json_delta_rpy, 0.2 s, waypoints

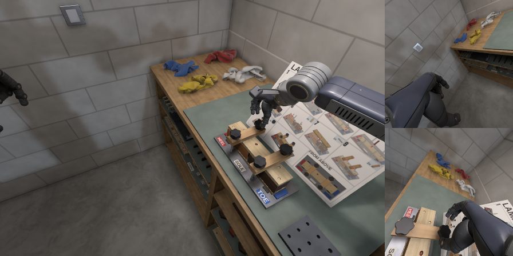R 577 -231 167, 0 0 -100, 99 10 0, 50, tips 15 14 124, 24 80 126, 6 80 125, -10 40 66, -22 39 59. L 403 382 342, 0 0 -100, -100 0 0, 44, tips 15 -6 124, 15 -87 125, 6 -44 74, -10 -40 66, -21 -39 59. Base. Head 0 46. Camera 114 0 595, 69 0 -72, 0 -100 0

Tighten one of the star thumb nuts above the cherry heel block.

{"right": {"position": {"x": 5.2, "y": -9.8, "z": -6.6}, "rotation": {"roll": 0.0, "pitch": -0.4, "yaw": 3.0}, "thumb": {"thumb_x": 0.2, "thumb_y": 0.1, "thumb_z": 0.0}, "index": {"index_x": -0.2, "index_y": -0.5, "index_z": -0.7}, "middle": {"middle_x": -0.3, "middle_y": 0.1, "middle_z": 0.2}, "ring": {"ring_x": 0.0, "ring_y": -0.1, "ring_z": 0.1}, "little": {"little_x": 0.2, "little_y": 0.0, "little_z": 0.1}}, "left": {"position": {"x": -0.1, "y": 0.3, "z": -0.7}, "rotation": {"roll": -0.5, "pitch": 0.4, "yaw": 0.0}, "grip": 0.47, "index": {"index_x": -0.1, "index_y": -0.1, "index_z": 0.5}, "middle": {"middle_x": 0.0, "middle_y": 0.0, "middle_z": 0.1}, "ring": {"ring_x": -0.1, "ring_y": -0.1, "ring_z": -0.2}, "little": {"little_x": 0.3, "little_y": 0.0, "little_z": 0.0}}, "head": {"pan": -0.3, "tilt": 0.1}}
